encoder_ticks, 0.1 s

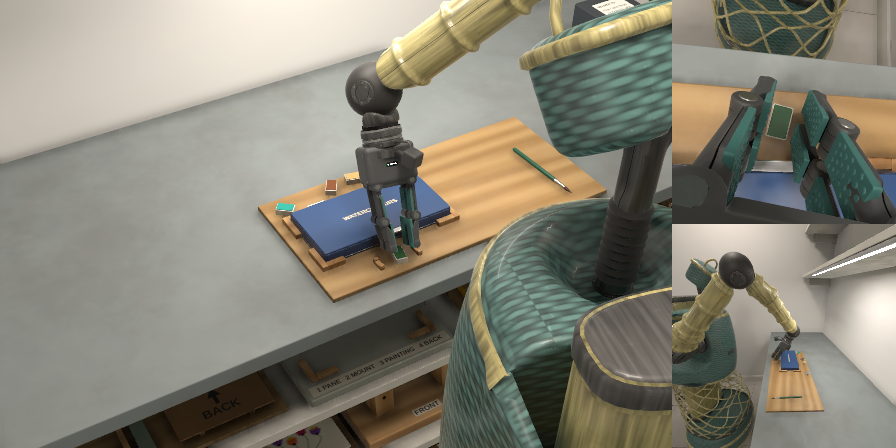R joints 136 3 44 110 -14 -65 46, 491 99 810, -52 -5 -85, -8 100 -1, 25. Torso joints 418. Camera -638 466 1827, 75 -18 -64, -23 -97 -1
3592,2078,2552,3297,1888,1304,2571,25,418

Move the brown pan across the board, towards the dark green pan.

3605,2083,2558,3285,1898,1281,2571,25,418
